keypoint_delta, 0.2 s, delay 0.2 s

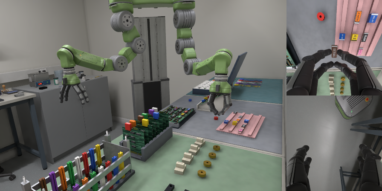R -400 285 1060, 0 100 0, 92 0 -38, 126, tips 18 -74 147, 18 74 147, -18 74 147, -18 -74 147. L 341 344 906, -8 99 -12, 80 -1 -60, 12, tips 18 13 146, 18 -14 147, -18 -8 145, -18 7 144. Base. Camera 425, -2 26 97, 100 6 0

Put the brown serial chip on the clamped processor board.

R500500500m500500500 L415501581490501509508500495t500495498i500507498m500500500r500500500 B500500500
